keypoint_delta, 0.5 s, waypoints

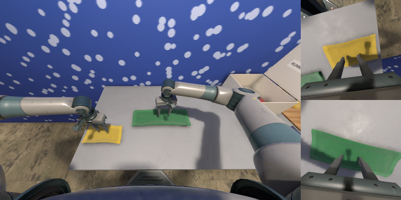R 102 623 415, 1 100 1, -99 2 -13, 65. L -317 624 289, -1 100 1, -100 -1 9, 50. Base. Head 0 49. Camera 691, 0 75 66, 100 0 0

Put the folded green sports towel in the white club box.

R491524506501502488491498507 L480524497498501490508499506 B500500500 E500500
